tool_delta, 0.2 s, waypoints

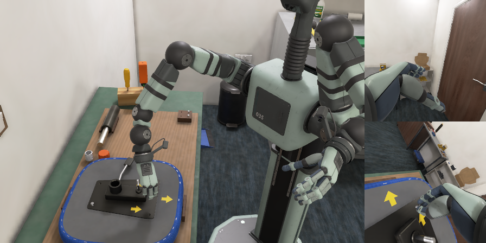R -89 864 803, -2 100 1, 28 1 -96, 3, tips 12 30 104, 20 45 106, 5 46 106, -8 35 51. L 243 523 531, -88 47 -7, 5 23 97, 81, tips 13 10 103, 18 -89 104, 3 -89 105, -11 -90 102. Base. Camera 992, 1 58 82, 100 -2 0

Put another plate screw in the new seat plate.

R483531505500500499497t500505499i500497499m501496498r500500500 L500500500500500500500 B500500500
